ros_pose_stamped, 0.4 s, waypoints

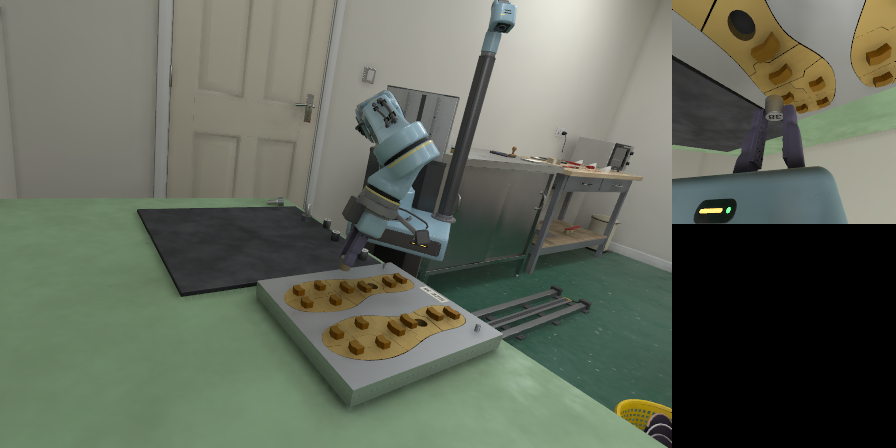R 772 47 91, 15 -26 -95, 87 50 0, 19. Camera 1356 172 336, -92 -25 -31, -31 94 17
pose: {position: {x: 0.7716, y: 0.0470, z: 0.0906}, orientation: {x: 0.495, y: 0.855, z: -0.076, w: 0.131}}
gripper: {position: 0.0187}

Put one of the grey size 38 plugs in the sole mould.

pose: {position: {x: 0.7927, y: 0.1431, z: 0.0827}, orientation: {x: 0.299, y: 0.942, z: -0.044, w: 0.146}}
gripper: {position: 0.0001}
